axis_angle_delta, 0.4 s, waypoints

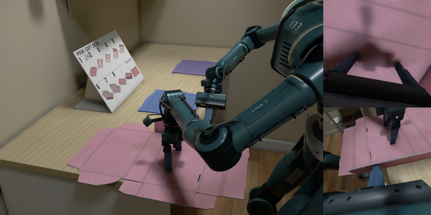R 358 -62 853, 3 71 -70, 100 -3 0, 0. L 440 111 815, 0 0 -100, -4 -100 0, 110. Base. Camera 221 987 1441, 25 -86 -44, -96 -27 -2

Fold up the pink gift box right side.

right position: 0.0 1.4 -0.3; rotation: 0.78 0.62 -0.02 0.2; gripper: 0.0
left position: -0.1 0.0 -0.4; rotation: -0.01 0.74 0.67 0.4; gripper: 11.0
base: 0.0 0.0 0.0
